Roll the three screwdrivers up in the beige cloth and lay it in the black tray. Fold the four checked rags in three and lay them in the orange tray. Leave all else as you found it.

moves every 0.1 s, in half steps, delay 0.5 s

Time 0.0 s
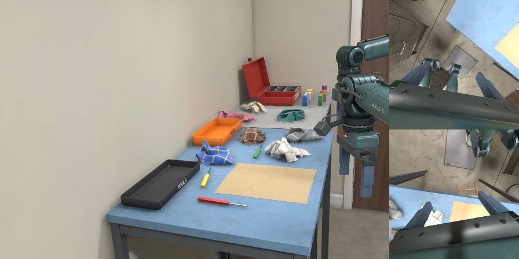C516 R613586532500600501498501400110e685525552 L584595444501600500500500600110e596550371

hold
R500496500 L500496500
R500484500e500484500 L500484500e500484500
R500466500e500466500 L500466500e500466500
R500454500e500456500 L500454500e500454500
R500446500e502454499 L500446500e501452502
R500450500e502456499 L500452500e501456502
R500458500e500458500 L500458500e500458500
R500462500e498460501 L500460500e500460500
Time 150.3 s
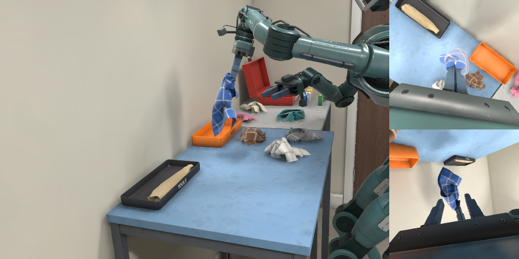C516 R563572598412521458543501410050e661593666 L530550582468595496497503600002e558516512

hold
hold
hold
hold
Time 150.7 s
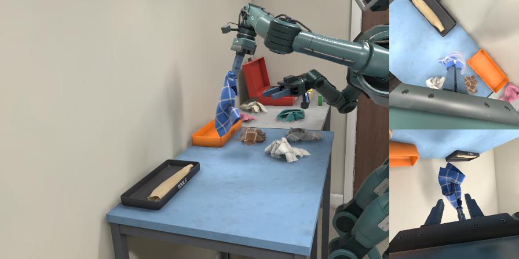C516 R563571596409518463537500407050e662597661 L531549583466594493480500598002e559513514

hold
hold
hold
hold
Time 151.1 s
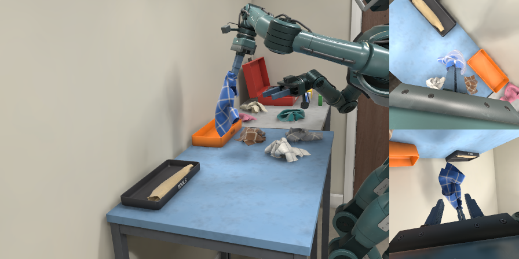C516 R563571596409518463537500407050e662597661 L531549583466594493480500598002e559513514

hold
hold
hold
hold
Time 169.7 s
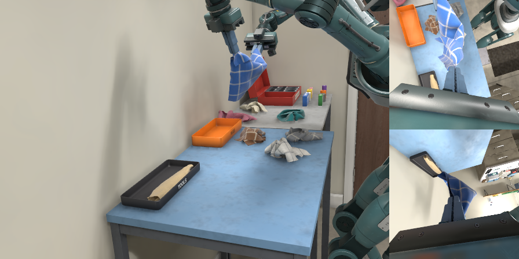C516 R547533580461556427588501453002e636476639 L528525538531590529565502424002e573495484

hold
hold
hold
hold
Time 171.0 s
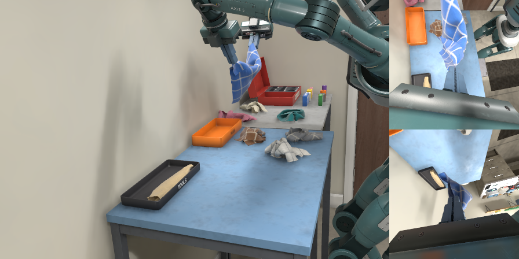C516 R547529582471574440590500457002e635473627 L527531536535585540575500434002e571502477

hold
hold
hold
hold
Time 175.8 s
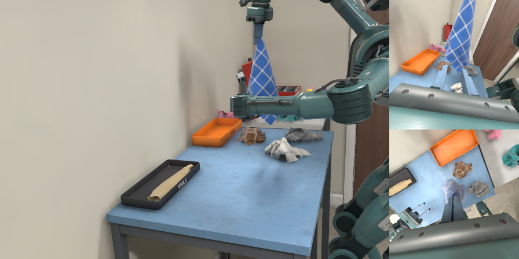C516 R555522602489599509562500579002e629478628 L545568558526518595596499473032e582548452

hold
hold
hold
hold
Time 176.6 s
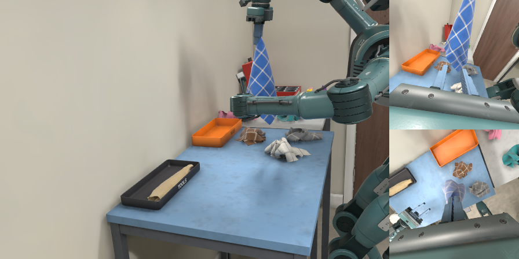C516 R555522602489599509562500579002e629478628 L545568558526518595596499473032e582548452

R493500501505474519500
R494500499505474519500
R496500501505474519500
R496502501505474519500
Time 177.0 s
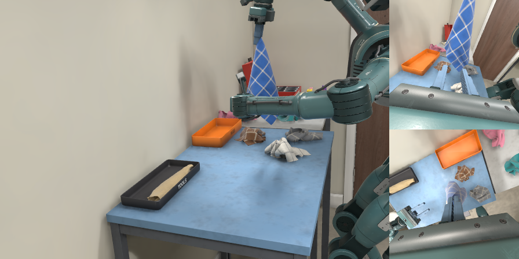C516 R555522603481598510553502585002e631476630 L545568558526518595596499473032e582548452

R496502501505474519500
R494500499505474519500
R494500499505474519500
R496500501506474521500
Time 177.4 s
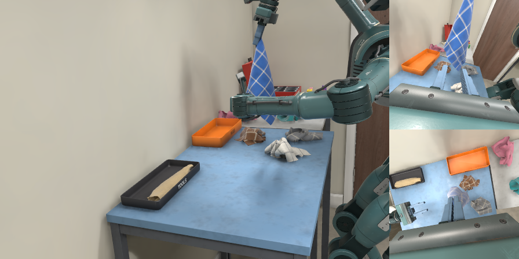C516 R554522603465593509536504593002e637473635 L545568558526518595596499473032e582548452

R496500501506474521500
R496500501505474519500e522500521
R494502499501476520500
R496500498496476521500
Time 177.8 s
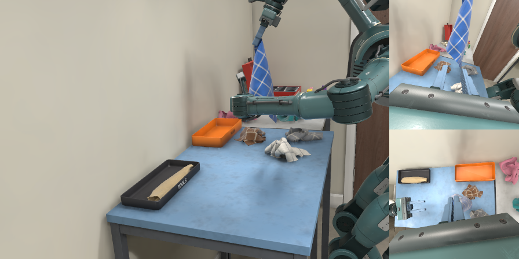C516 R553522603451587505517504598002e642472640 L545568558526518595596499473032e582548452

R496500498494476521500
R496502501491478520500
R496504501491478520500
R497502500492476522500
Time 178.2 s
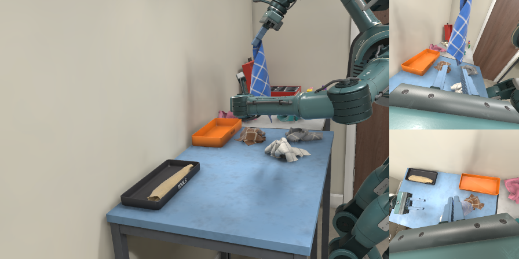C516 R552522603438578498498501600002e646472646 L545568558526518595596499473032e582548452

R497502500492476522500
R497502500492476522500
R499500498492478522500
R499500498492478522500
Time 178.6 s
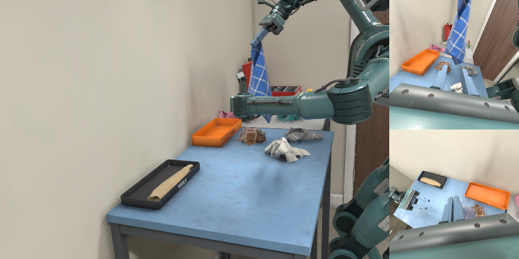C516 R551522603428567483481504598002e650475654 L545568558526518595596499473032e582548452

R499500498492476522500
R499500498491476520500
R499500496491476520500
R501498494492478522500
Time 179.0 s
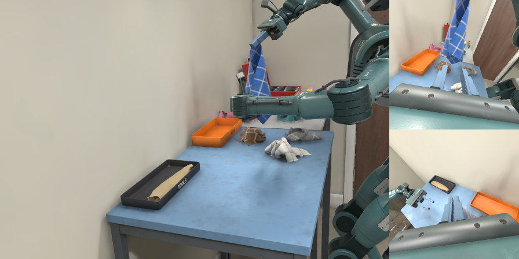C516 R550523603422553467463504593002e653481663 L545568558526518595596499473032e582548452

R500498497494486515500
R500498500
hold
hold
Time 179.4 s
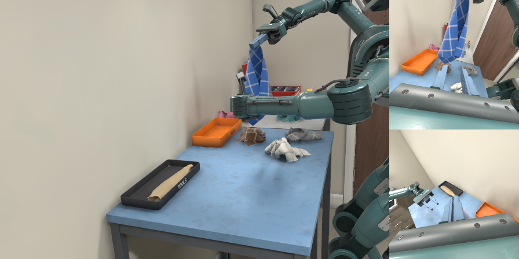C516 R550522602422539451448502585002e653489671 L545568558526518595596499473032e582548452

hold
hold
hold
hold
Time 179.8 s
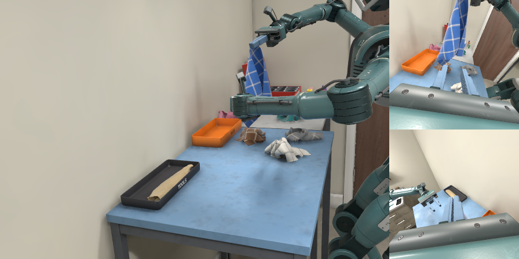C516 R550522602423530444441500581002e652498677 L545568558526518595596499473032e582548452

hold
hold
hold
hold
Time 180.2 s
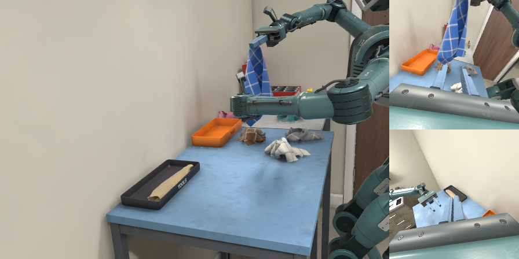C516 R550522602423530444441500581002e652498677 L545568558526518595596499473032e582548452

hold
hold
hold
hold
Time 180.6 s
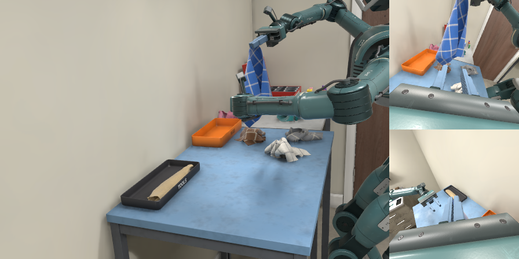C516 R550522602423530444441500581002e652498677 L545568558526518595596499473032e582548452

hold
hold
hold
hold
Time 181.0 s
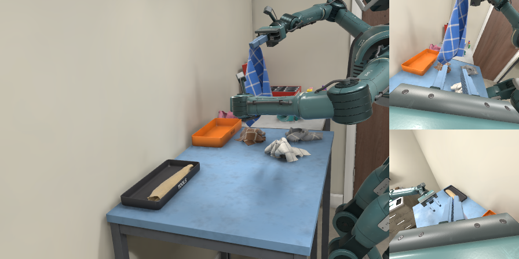C516 R550522602423530444441500581002e652498677 L545568558526518595596499473032e582548452

hold
hold
hold
hold
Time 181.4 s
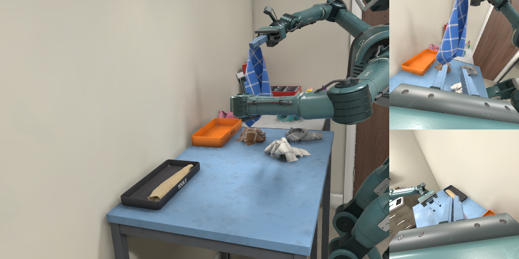C516 R550522602423530444441500581002e652498677 L545568558526518595596499473032e582548452

hold
hold
hold
hold
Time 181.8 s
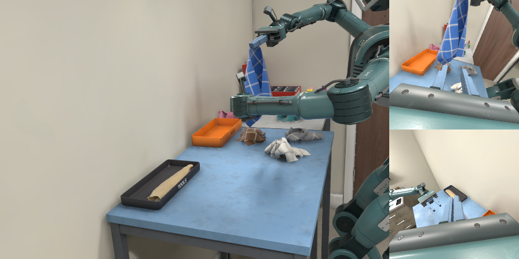C516 R550522602423530444441500581002e652498677 L545568558526518595596499473032e582548452

L509486514504502499500
L516470529507506499500
L520458538509506498500e489510512
L523452541509506498500e489518514
L527452543507506497500e487524519
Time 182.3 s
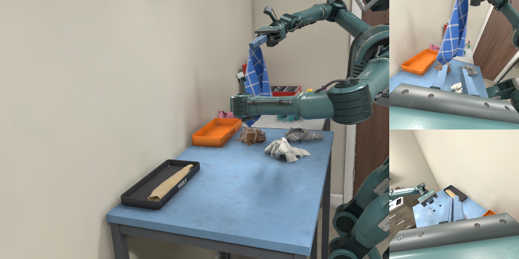C516 R550522602423530444441500581002e652498677 L545568558526518595596499473032e582548452

L527452545507506497500e485528523
L526456548509506498500e481534531
L526464551509506498500e481538536
L524476552507506499500e480544542
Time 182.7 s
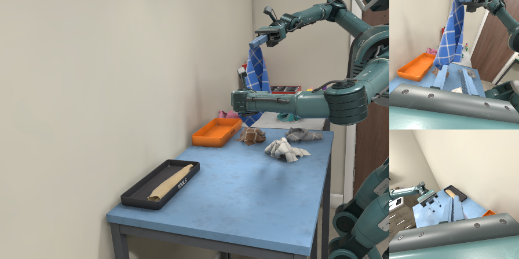C516 R550522602423530444441500581002e652498677 L547563563529513595596500470032e580549454

L524486552506506498500e483548545
L521496555507506497500e484554554
L517502553507506497500e484544554
L511504532e491524533
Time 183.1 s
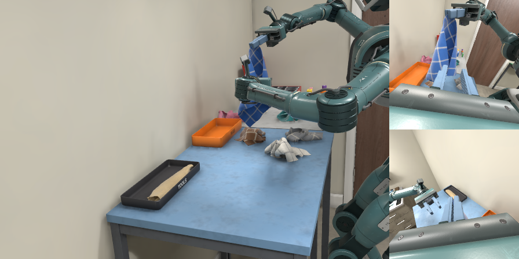C516 R550522602423530444441500581002e652498677 L553553573534507594594500466032e577555459

L503502510
hold
hold
hold
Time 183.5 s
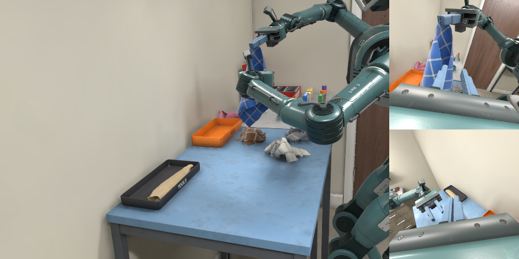C516 R550522602423530444441500581002e652497677 L558549584538502592592500462032e573565469

L508500519
L516500539500502500500
L519500552
L517500553500502500500
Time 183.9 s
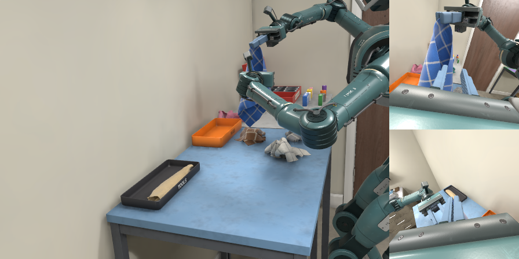C516 R550522602423530444441500581002e652497677 L560550588540500592592500460032e572568474

L514502540500504500500
L510504525500504500500e489498522
L503514507500510500500
L499526496500516500500
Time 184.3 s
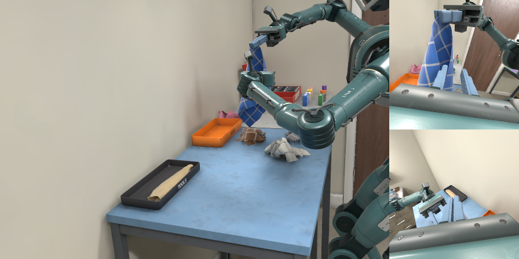C516 R550522602423530444441500581002e652497677 L561550592540500592592500460032e571569476

L498542488500520500500
L498552488500520500500
L498554488500520500500
L497554487500520500500
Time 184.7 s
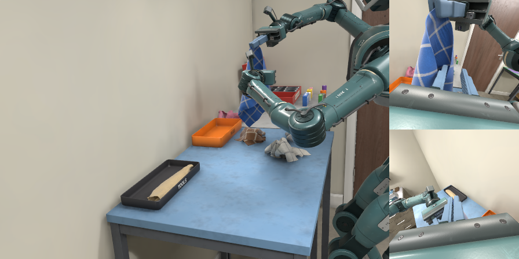C516 R550522602423530444441500581002e652497677 L564550601543500590590500457032e568570484

L497554487500520500500e499510524
L496552488500522500500e494504528
L497546490498522501500
L498538491498522501500
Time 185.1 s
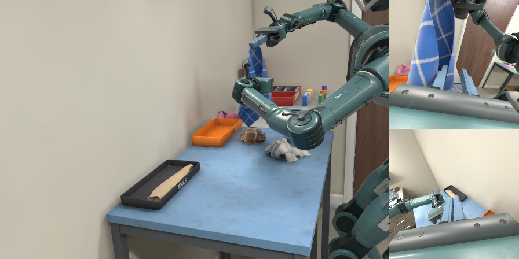C516 R550522602423530444441500581002e652498677 L564558599554500584584500446032e568574488

L499522496
L499506498500504500500
hold
hold
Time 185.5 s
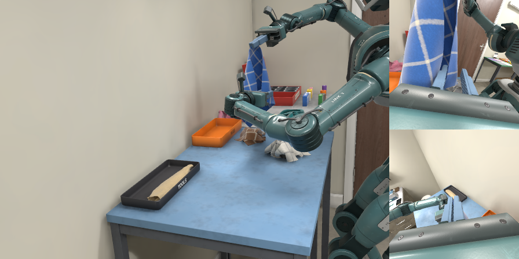C516 R550522602423530444441500581002e652497677 L563570597566499575575500434032e568576493

hold
hold
hold
hold
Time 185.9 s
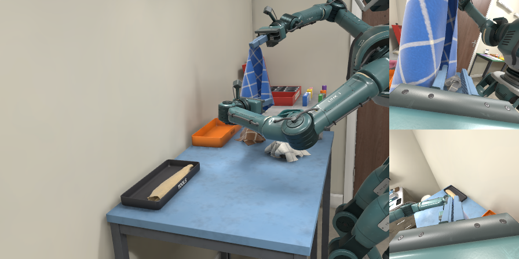C516 R550522602423530444441500581002e652498677 L563575595574500568568500426032e567577498

hold
L497502503500508500493
L493504503500516500487
L492504506500518500500
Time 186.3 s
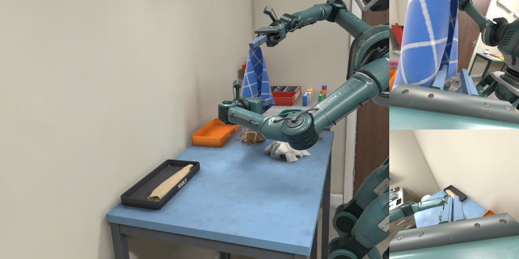C516 R550522602423530444441500581002e652498677 L563575595574500568568500426032e567577498

L492504506498518501489
L493502503498518501500
L496500501500518500500
L498500501500512500500
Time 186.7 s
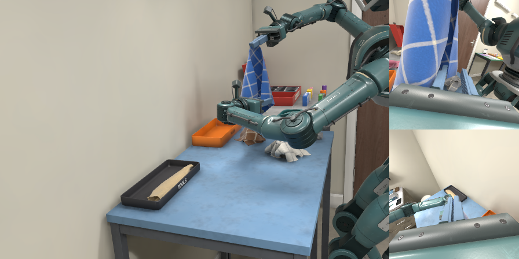C516 R550522602423530444441500581002e652498677 L563575595576500565565500424028e567577499

hold
hold
L500500500500500500495
hold
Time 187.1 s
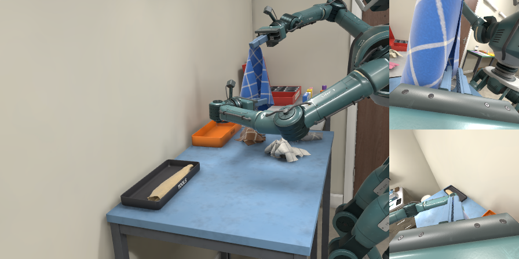C516 R550522602423530444441500581002e652498677 L561576596584500554554500416012e564574509

L500500500
L500500500500500500503
L500500500500500500495
hold
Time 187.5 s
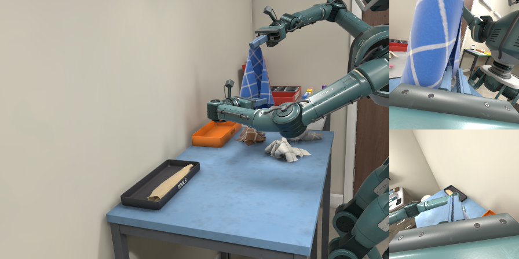C516 R550522602423530444441500581002e652498677 L561576597586500551551500414011e564573513

hold
hold
hold
hold
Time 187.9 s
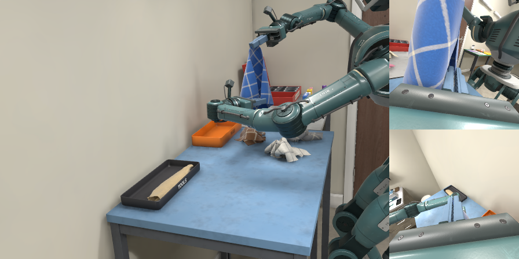C516 R550522602423530444441500581002e652498677 L561576597586500551551500414005e564573513

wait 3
R501502504505510491500e508468481 L498494494495494507500
R502504509508522481500e511446466 L496486488489490514500
R503502507509528480500e511446463 L493478482487488519500
R504504512509530480500e507454464 L492478484487488519500
R505504516508530478500e505458465 L490476482485488517500
R507504515508528478500 L491474479485490517500
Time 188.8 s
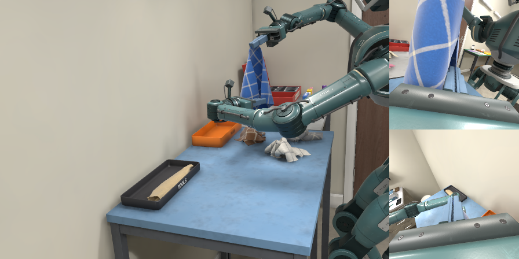C516 R550522602423531444442500581002e652498677 L561576597586501551551500414002e564573513

R506504513508528478500 L491472479485490517500
R506504513508528478500 L490472482485488517500
R506502513508528478500 L490472482487488519500
R509502514508528481500 L491474486487488519500
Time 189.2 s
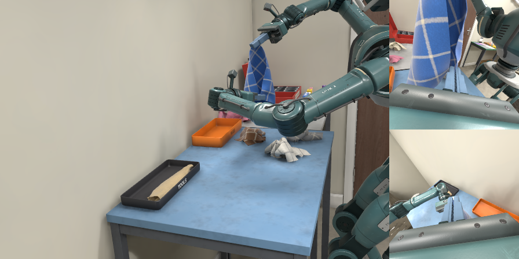C516 R551523605420546463459503591002e654487670 L559571593580517557558499419002e562569504

R510502515506528479500 L492476491485488517500e494462477
R508504516504530479500 L495478494487490516500
R507504515499530480500 L495480497486492514500
R507506515496530483500 L497482500486492511500
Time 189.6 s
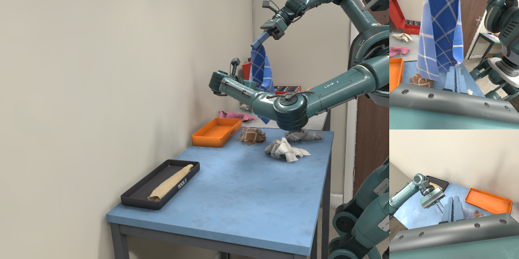C516 R552524607423561482479503598002e654480663 L557565589572534561565498424002e561562497

R507506515493530482500 L497482500488492510500
R507506515492532484500 L496482498488492510500
R509508514492532484500e488490476 L496482498486494511500
R508508516492530484500e488492476 L494482499486494511500
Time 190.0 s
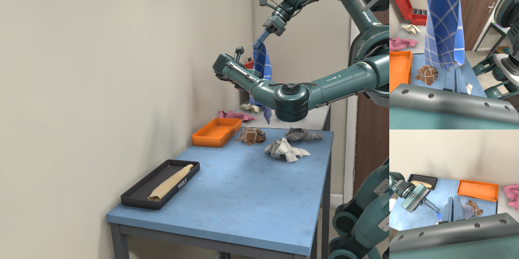C516 R554525610431572499501501600002e652475655 L556560587562548562571500429002e560555491

R508508516493530482500e485498481 L496482501488494510500
R508508516493530482500e483502485 L494484499488492510500
R508510516492530484500e483502485 L494484499486492511500
R510510518492532484500e483504488 L494484499486494511500
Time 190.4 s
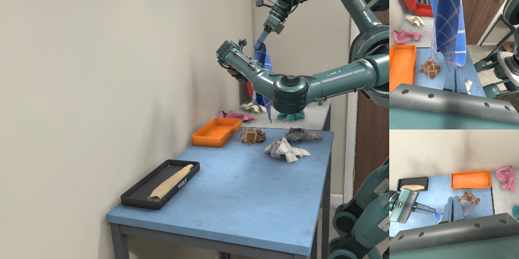C516 R555526614442581510524505597002e649474650 L555556587554559560575499433002e558549491

R510508518493530482500e476510496 L496484501488494510500
R508508516493530482500e473516504 L494486499488492510500
R508510516492530484500 L494488499488492510500
R510510515492530484500 L494488499488494510500
